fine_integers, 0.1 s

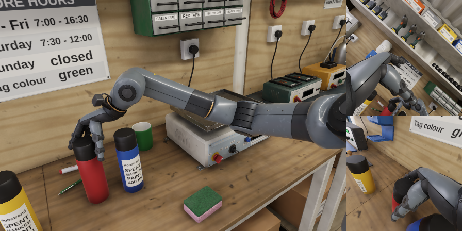R 695 -263 174, 15 41 -90, 93 -37 -1, 96, tips 17 -13 122, 29 106 123, 6 107 125, -18 107 121. L 577 92 473, -12 -99 5, -93 9 -34, 96, tips 17 13 122, 29 -106 124, 6 -107 125, -18 -107 121. Camera 321 182 522, 23 -87 -44, -97 -23 -6
69493,-26296,17410,-23510,-15838,-5297,9600,1685,-1270,12194,2906,10597,12349,560,10701,12461,-1797,10680,12108,57706,9182,47333,8941,-14517,14065,9600,1683,1261,12197,2905,-10594,12350,560,-10686,12460,-1799,-10704,12098

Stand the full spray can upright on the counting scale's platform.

69526,-26138,17223,-23509,-15831,-5304,9600,1682,-1267,12195,2905,10593,12350,560,10697,12462,-1797,10676,12109,57711,9159,47320,8937,-14515,14065,9600,1683,1261,12197,2905,-10594,12350,560,-10686,12460,-1800,-10704,12098
